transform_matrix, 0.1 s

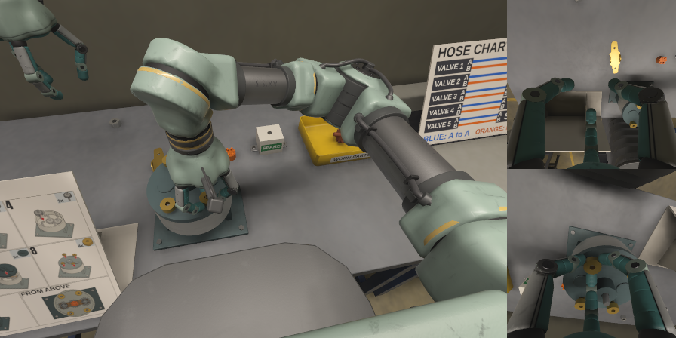R 353 26 168, 0 0 -100, 30 95 0, 24, tips 0 -19 146, 18 11 146, -18 11 146. L 590 274 289, 0 0 -100, 50 -87 0, 59, tips 0 37 147, 33 -19 147, -32 -19 147. Camera 101 -12 564, 60 -11 -79, -18 -98 0
right matrix: -0.955 0.297 -0.002 0.353 0.297 0.955 0.002 0.026 0.002 0.001 -1.000 0.168; gripper: 0.024; thumb: 0.000 -0.019 0.146; index: 0.018 0.011 0.146; middle: -0.018 0.011 0.146
left matrix: 0.865 0.501 0.001 0.590 0.501 -0.865 -0.001 0.274 0.000 0.001 -1.000 0.289; gripper: 0.059; thumb: 0.000 0.037 0.147; index: 0.033 -0.019 0.147; middle: -0.032 -0.019 0.147

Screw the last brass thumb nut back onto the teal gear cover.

right matrix: -0.995 -0.099 -0.003 0.353 -0.099 0.995 0.000 0.026 0.003 0.000 -1.000 0.170; gripper: 0.029; thumb: 0.000 -0.021 0.146; index: 0.021 0.012 0.145; middle: -0.020 0.013 0.145
left matrix: 0.865 0.501 0.001 0.590 0.501 -0.865 0.000 0.274 0.001 0.001 -1.000 0.290; gripper: 0.058
